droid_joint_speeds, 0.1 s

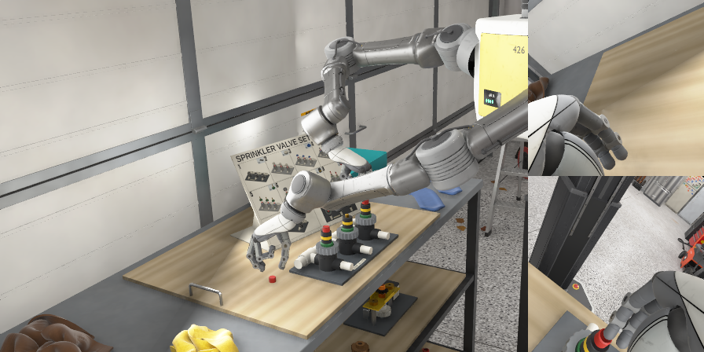R joints 52 76 -73 126 111 -60 -80, 405 -271 153, 0 0 -100, -60 80 0, 26, tips 15 29 134, 25 71 135, 7 72 135, -11 43 71. L joints 66 4 -87 54 38 -44 62, 723 -152 62, -1 0 -100, -91 42 1, 33, tips 14 -26 134, 26 -76 135, 7 -75 135, -11 -44 71. Torso joints 843. Base. Camera 1190 1161 741, -32 -90 -30, -93 35 -7

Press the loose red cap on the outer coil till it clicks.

[-0.04, -0.01, -0.01, -0.05, -0.01, 0.01, -0.05, 0.74, 0.000, 0.000, 0.000, 0.000, 0.000, 0.000, 0.000, 0.000, 0.000, 0.000, 0.000, 0.000, 0.00, -0.02, 0.00, -0.03, 0.02, 0.01, -0.02, 0.67, 0.000, 0.000, 0.000, 0.000, 0.000, 0.000, 0.000, 0.000, 0.000, 0.000, 0.000, 0.000, -0.001, 0.000, 0.000, 0.00]
